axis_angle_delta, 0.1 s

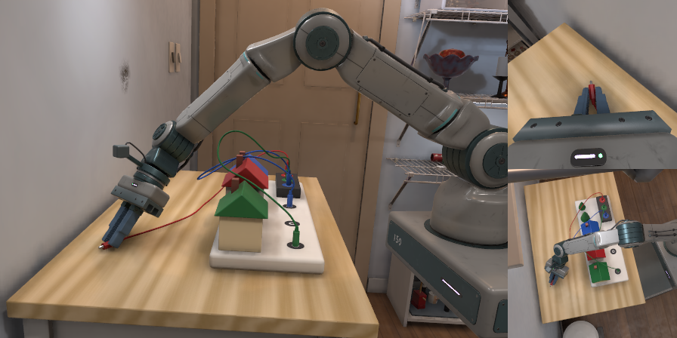R 757 -43 16, 49 42 -76, 65 -76 0, 12. Base. Camera 608 735 352, -14 -96 -24, -99 13 5

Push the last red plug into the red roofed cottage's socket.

position: 0.0 0.1 -0.1; rotation: 0.33 0.92 0.20 0.2; gripper: 0.0
base: 0.0 0.0 0.0
